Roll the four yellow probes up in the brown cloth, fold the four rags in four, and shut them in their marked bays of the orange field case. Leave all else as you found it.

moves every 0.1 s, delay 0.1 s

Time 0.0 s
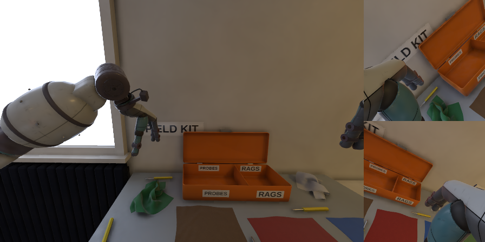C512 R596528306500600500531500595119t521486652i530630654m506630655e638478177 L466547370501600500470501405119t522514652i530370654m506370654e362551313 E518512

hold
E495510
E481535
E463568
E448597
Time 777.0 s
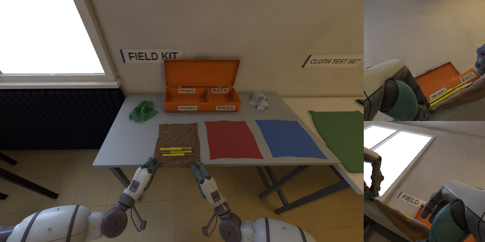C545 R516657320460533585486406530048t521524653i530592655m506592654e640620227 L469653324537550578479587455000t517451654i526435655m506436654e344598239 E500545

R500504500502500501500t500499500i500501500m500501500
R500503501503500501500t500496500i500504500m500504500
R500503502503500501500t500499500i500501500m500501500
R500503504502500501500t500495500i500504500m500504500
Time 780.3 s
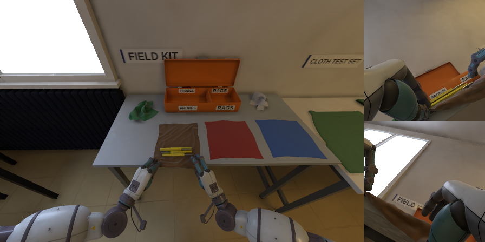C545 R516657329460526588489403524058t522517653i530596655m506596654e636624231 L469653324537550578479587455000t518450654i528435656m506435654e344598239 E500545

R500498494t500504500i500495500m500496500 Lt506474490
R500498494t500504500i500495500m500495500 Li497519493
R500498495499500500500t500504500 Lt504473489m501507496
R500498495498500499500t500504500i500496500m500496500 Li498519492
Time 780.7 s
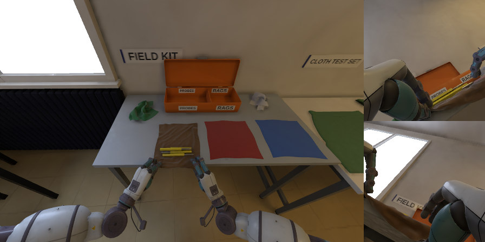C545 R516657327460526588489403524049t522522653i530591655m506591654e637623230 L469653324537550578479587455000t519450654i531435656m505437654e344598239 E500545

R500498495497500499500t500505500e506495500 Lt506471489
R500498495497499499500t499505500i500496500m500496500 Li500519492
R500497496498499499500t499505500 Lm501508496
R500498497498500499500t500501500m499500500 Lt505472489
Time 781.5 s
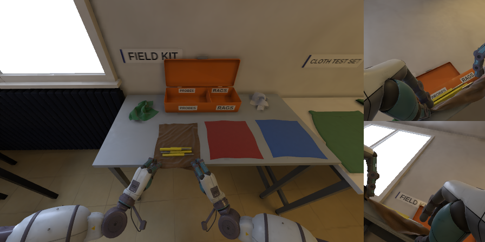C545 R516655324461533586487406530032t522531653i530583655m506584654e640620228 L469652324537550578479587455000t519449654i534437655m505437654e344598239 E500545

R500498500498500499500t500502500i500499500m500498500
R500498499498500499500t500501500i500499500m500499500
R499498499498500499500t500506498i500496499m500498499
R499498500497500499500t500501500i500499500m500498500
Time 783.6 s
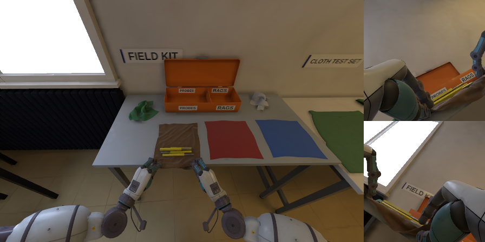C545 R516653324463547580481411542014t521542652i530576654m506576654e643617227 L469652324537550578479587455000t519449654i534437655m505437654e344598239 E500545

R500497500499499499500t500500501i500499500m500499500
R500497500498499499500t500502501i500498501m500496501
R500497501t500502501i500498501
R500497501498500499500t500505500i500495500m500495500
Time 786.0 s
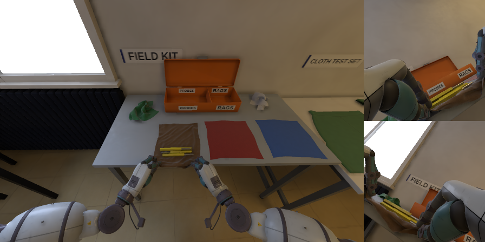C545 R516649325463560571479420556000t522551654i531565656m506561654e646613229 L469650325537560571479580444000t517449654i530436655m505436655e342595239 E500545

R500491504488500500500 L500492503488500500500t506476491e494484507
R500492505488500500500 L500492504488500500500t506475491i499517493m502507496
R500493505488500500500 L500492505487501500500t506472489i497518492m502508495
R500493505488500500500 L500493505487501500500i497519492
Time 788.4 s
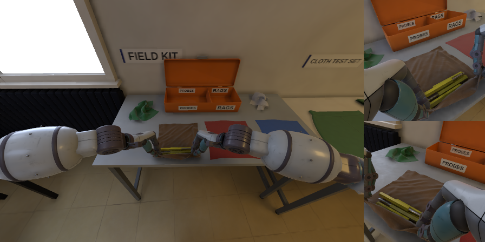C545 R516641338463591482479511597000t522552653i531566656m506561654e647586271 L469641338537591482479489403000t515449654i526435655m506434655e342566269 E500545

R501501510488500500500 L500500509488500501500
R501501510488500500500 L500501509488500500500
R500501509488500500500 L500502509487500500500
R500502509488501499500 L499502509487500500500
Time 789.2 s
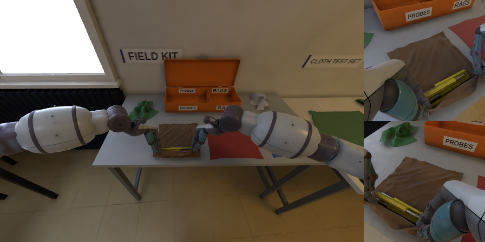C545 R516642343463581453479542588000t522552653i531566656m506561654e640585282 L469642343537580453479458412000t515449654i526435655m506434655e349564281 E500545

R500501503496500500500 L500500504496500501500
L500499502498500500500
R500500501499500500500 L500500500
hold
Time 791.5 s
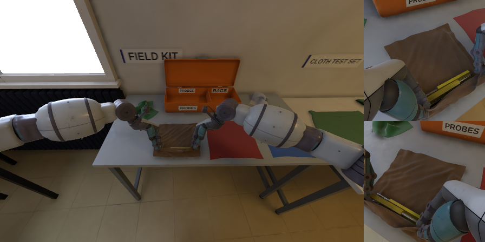C545 R516643348464570439479557579000t522552653i531566656m506561654e634586289 L468644348537570439479443421000t515449654i526435655m506434655e354565288 E500545

R500502503496500500500e496498506 L500501504496501500500
R500501503497500500500 L500501503497500500500
L500500502
hold
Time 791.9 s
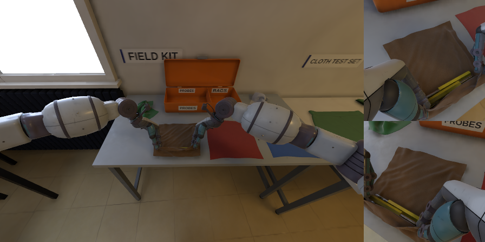C545 R517643349463567435479562575000t522552653i531566656m506561654e633586291 L468644349537566435478438425000t515449654i526435655m506434655e357565291 E500545

hold
hold
hold
R500501501
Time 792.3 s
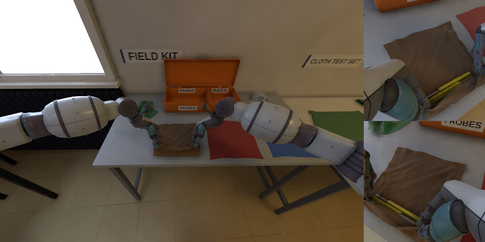C545 R517643349464566435479562575000t522552653i531566656m506561654e632586291 L468644350537566435479438425000t515449654i526435655m506434655e357565291 E500545

R500501501499501500500 L500501501499500500500
R500502502 L499501502
R501502502498500500500 L499502503498500500500
R501503503498500500500 L499502503498500501500
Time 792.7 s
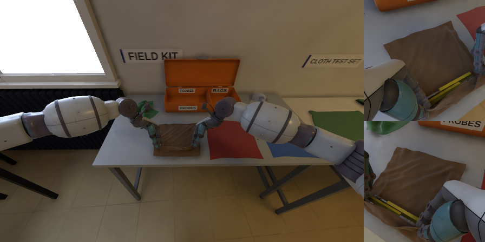C545 R517644350463566434479563575000t522552653i531566656m506561654e632586291 L468644350537566434479437425000t515449654i526435655m506434655e357566291 E500545

R501503504498500500500 L500503503497501501500
R501503504498500500500 L499502504
R501503503498500500500 L499502503498500500500
R500502502 L499501502
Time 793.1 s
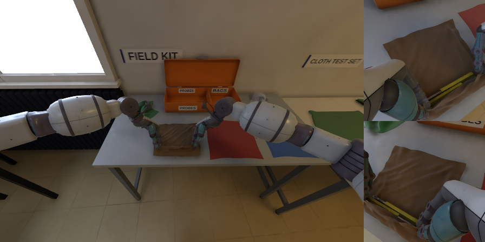C545 R517645351463564432479565573000t522552653i531566656m506561654e631586292 L468645351536564432479435427000t515449654i526435655m506434655e359566293 E500545

R500501501499500499500 L500501501499500500500
R500500501
hold
hold
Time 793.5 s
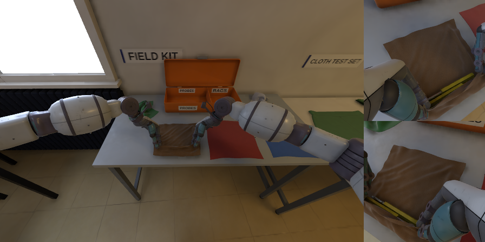C545 R517645352463563431480566572000t522552653i531566656m506561654e630587293 L468645352536563431479434428000t515449654i526435655m506434655e359567293 E500545

hold
R500499500
R500499500500500501500t502520492i498484493m501496497 L499499501t508476492i503518493m500509496
R500498501t501508497i498493497m500502499 L499498502500499499500t507489497i503508497m500503498
Rt500494500i499504499m500509501 Lt506503499i503493500m500496499
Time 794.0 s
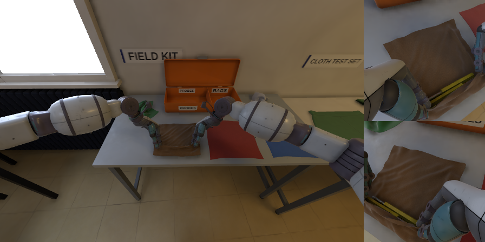C545 R517645352463563431479566572000t522552653i531567656m506562654e630587293 L468645352536563431479434428000t516449654i528435655m506434655e359567293 E500545

R500498501t500488500i499509499m500513501 Lt505510499i501487500m500491499
Rt500487501i499510499m500513501 L500500500t505512499i501486500m500490499
Rt500492500i500506499m500506500 Lt502509500i500493499m500494500
Rt500498500i500501500m500501500 Lt500503500i500500499
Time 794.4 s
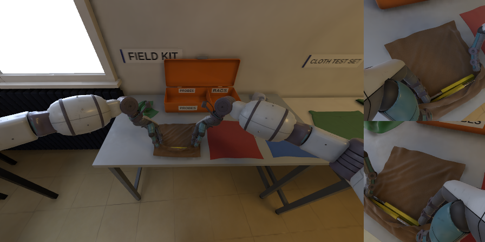C545 R517644352463563431479566572015t521541653i530576654m506576655e630587293 L468645352537563432479434428015t522459653i530422655m506425654e359567293 E500545

Lt499500501i500503500
Rt500501500 Lm500501500
Lt500499500
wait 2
R500500501 L500500501
R500500503t500499500m500501500 L500500503t500501500i500499499m500499500
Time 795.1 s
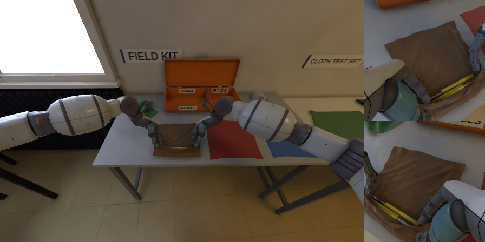C545 R517644352463563431479566572014t521541653i530576655m506576655e630587293 L468645352537563432479434428014t521459653i530425655m506425654e359567293 E500545

R500500505501500500500 L500499505
R500499507i500501500 L500499507501500500500t500501500i500498500m500498500
R501499509501500500500t500499500 L499499509t500501500
R501499511502500500500t500498500i500502500m500501500 L499499511502500501500t500502500i500498500m500498500
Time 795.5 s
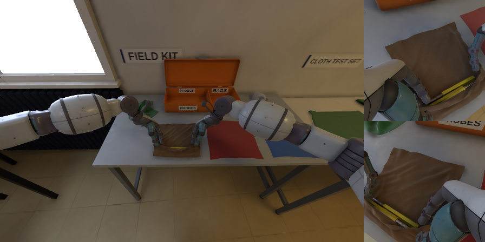C545 R517644354463563432479566572016t521540653i530576655m506576655e629587294 L467644354537563432479434428016t521460653i530424654m506424654e360567294 E500545

R501498511503500500500i500502500m500502500 L499498511503500501500
R501497511504500500500 L500497511504501500500t500502500i500498500m500498500e502495504
R501496510504500500500t500498500i500502500m500503500 L500496510504501500500t500502500i500498500m500498500
R500496510505500500500m500501500 L500496510505500500500t500502500i500498500m500498500
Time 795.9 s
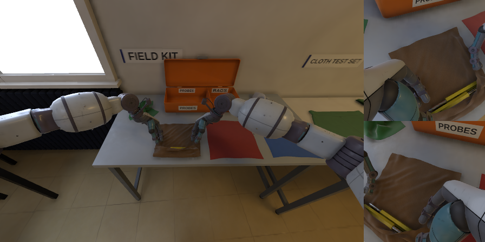C545 R518644358463566434479563575019t521538653i530578655m506578655e628586295 L467644358536566434479437425020t521462653i530422654m506422654e361566295 E500545

R500496510505500500500t500497500i500503500m500503500 L499496510505499500500t500503500i500497500m500497500
R500496509506500500500t500499500i500502500m500501500 L499496510506500500500
R500495509507500499500t500496500i500504500m500504500 L500495510506500500500t500504500i500497500m500497500
R500494509507500499500t500499500i500501500m500501500 L500494509507500500500t501502500
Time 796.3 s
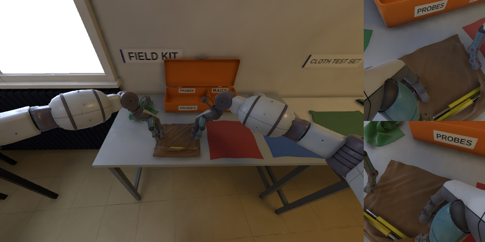C545 R518642363463570439479558579025t521535653i530581655m506581655e628586295 L467642363536570439479442421026t521465653i530419654m506418654e361565296 E500545

R500493509508500500500t501496500i500504500m500504500 L500494508508500500500t501504500i500496500m500496500
R500493508508500500500t501499500i500501500m500501500e505494498 L500494508508500500500t500502500i500498500m500498500
R501494507507500500500t500495500i500504500m500504500 L500494507508500500500t500504500i500496500m500496500
R500495506506500500500t500499500i500501500m500501500 L500494506507500500500t500502500i500498500m500498500
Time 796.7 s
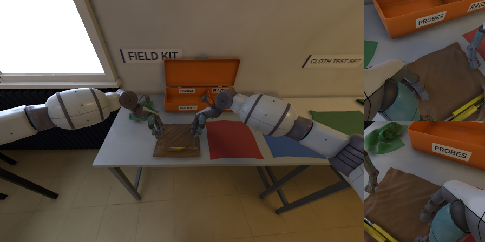C545 R518640367464577447479549585031t521532653i530584655m506584655e630584295 L467640367536576446479451416034t521469653i530415654m506415654e359564295 E500545

R500498505505500500500t500496500i500504500m500504500 L500497505505500500500t500503500i500498500m500498500
R499498503 L500498504
R500499502502500500500i500502500 L500499502501500500500
hold
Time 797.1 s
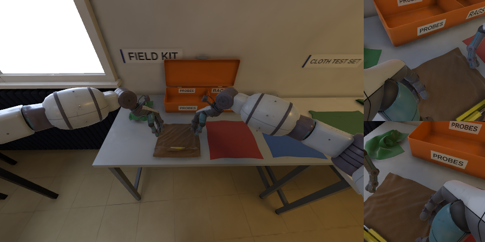C545 R518639369464580452479543588038t521529653i530588655m506588655e630583295 L467639369536580452479457412039t521472653i530413654m506412654e359563294 E500545

hold
hold
R500500501501500499500t500499500i500501500 L500500502502500501500t500501500i499499500m500499500
R499501504503500498500t500498500m500501500 L501501504504500502500t500502500i499498500m500498500
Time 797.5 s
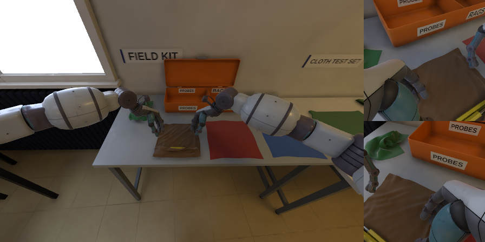C545 R518638369464581453479542588040t521528653i530588655m506588655e631583294 L467638369536580452479457412039t521472653i530412654m506412654e359563294 E500545

R498501506506499496500t500497500i500502500m500502500 L502502506506500504500t500503500i500497500m500497500
R498502508508499495500t500499500i500501500 L502502507508500506500t500502500
R497502511510499493500t500496500i500504500m500504500 L503503509510500507500t500504500i500496500m500496500
R497503512512500492500t500499500i500501500m500501500 L503504511512501508500t500502500i500498500m500498500e504494506
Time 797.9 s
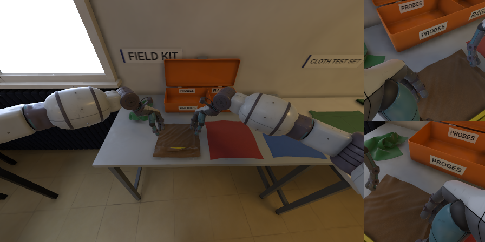C545 R517639372469586460480535591044t521526653i530590655m506590655e630583295 L467639372530586460481464408045t521475653i530409654m506409654e359562295 E500545

R497503513513500491500t500496500i500504500m500504500 L504504511513501509500t500505500i500496500m500496500
R497504513513499490500t500499500i500501500m500501500 L504503512514500509500t500502500i500498500m500499500
R496504512513499490500t500496500i500504500m500504500 L504505512514500509500t500505500i500496500m500496500
R496505512513499491500t500499500i500501500m500501500 L503506511513500510500t500501500i500499500m500498500
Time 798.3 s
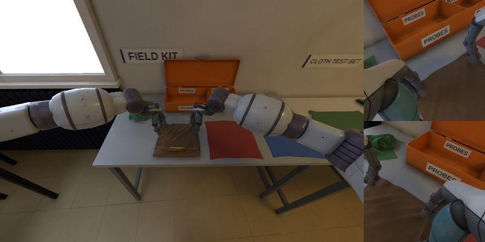C545 R517641379481595476483521596050t521523653i530593655m505594655e627582298 L468641378519595476484479403053t521479653i530405654m506406654e361561297 E500545

R497508512513500491500t500496500i500504500m500504500e493501506 L503508511513501510500t501504500i500496500m500495500
R498510511513499491500t500494500i500505500m500505500 L503510510513501509500t501504500i500496500m500496500
R497512508511499492500i500505500 L503513508511500508500
R497513505509500494500 L503513506509500506500t500502500
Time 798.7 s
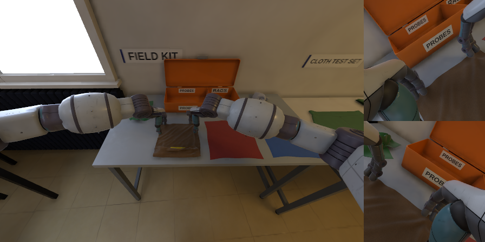C545 R516644384493600493484506599061t521518653i530599655m505599655e624583300 L469645383506600494485495401062t522483653i530401654m506400654e364563300 E500545

R498511503506500496500 L502511504507500504500
R500508502504500497500 L500509502504500503500
R500503501 L500504501502500502500e502499502
R500502500501500499500 L500502500
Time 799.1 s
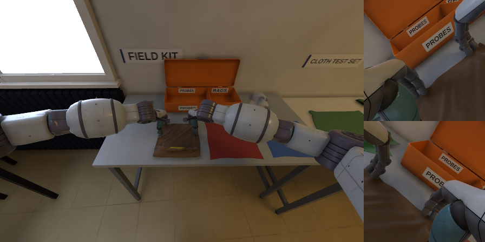C545 R516648386499600501484499599064t521516653i530600655m505600655e622586301 L469649385501600501485502401064t522484653i530400654m506400654e367567301 E500545

hold
hold
hold
R499501500 L500501500
R500502500 L500503500
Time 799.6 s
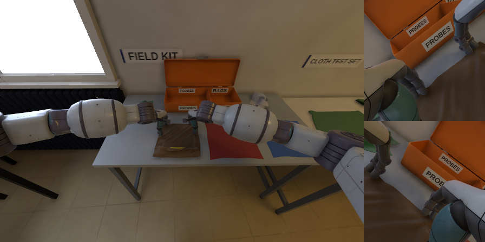C545 R516649386499600502484498599064t521516653i530600655m505600655e622586301 L469649385500600502485502401064t522484653i530400654m506400654e367566301 E500545

R500504500 L500504500
R500504500 L500504500
R499504500 L500503499500501500500
R500503500 L500503499
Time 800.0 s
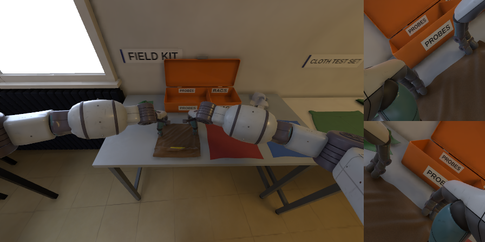C545 R516650386499600501484498599064t521516653i530600655m505600655e621587301 L469651385500600502485502401064t522484653i530400654m506400654e367567301 E500545

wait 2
Rt501500500
hold
L500501500
R500502500 L500502500
L500503500
R500503500
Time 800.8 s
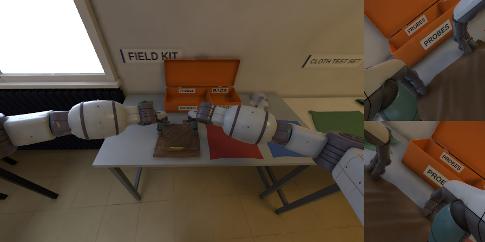C545 R516650386499600502484498599064t521516653i530600655m505600655e621587301 L469651385500600502484502401064t521484653i530400654m506400654e367567301 E500545

hold
Rt500499501 Lt500501501
L500504500
R500504500m501501499
R500504500 L500504500
Lt500502500
R500503500t501498500m500500501
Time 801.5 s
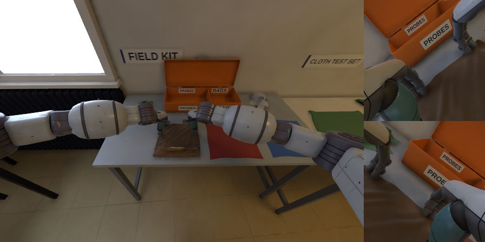C545 R516650386499600501484499599064t521516654i530600655m506601654e621587301 L469651385500600501484501401063t521484654i530400654m506400654e367567302 E500545

hold
L500503500
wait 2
Rt501501500i500498500m500499500 Lt501498500i500501500m500501500
R500503499t501508499i500495499m500497499 L500504499t501492499i500505500m500503500
R500504498t501517498i499489499m500494499 L499504498t501483498i500511499m500506499
R500503498t502527495i499483498m500490498 L499504498t502473496i500517498m500509499
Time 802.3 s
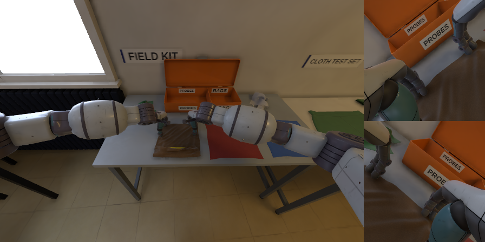C545 R516650386499600501484499599058t521519653i530596654m506599654e621587301 L470651385500600501484501401058t521481653i530403654m506402654e367567302 E500545

R501503499t502526495i500484498m500489498 L499503498t502474495i500516497m500510498
R501503499t501513498m500491499 L500503499t501487498i500509499m500508499
R500502498t500502500i500498500m500496500 L500502498t500498500i500502500m500504500
R500501497t499490503i500506501m500502501 L499502497t499510503i500494502m500498502
